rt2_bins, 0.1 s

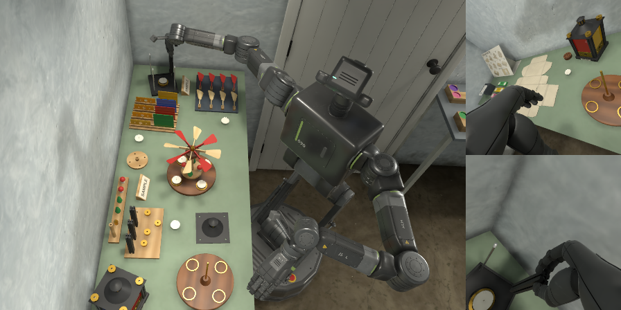R 23 -875 165, -2 -1 -100, -43 -90 2, 13, tips 16 32 124, 24 61 125, 7 60 125, -10 43 56, -22 42 51. L 483 203 287, 0 0 -100, -100 0 0, 96, tips 15 12 123, 21 -106 124, 4 -106 125, -13 -107 122, -28 -104 102. Base. Camera 933 369 1521, -45 -37 -81, -74 67 10

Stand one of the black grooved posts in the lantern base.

0 128 128 125 128 128 128 255 128 126 128 128 128 128 128 129 128 128 128 128 128 128 128 128 128 128 128 128 128 0 128 128 128 128 128 128 128 128 128 128 128 128 128 128 128 128 128 128
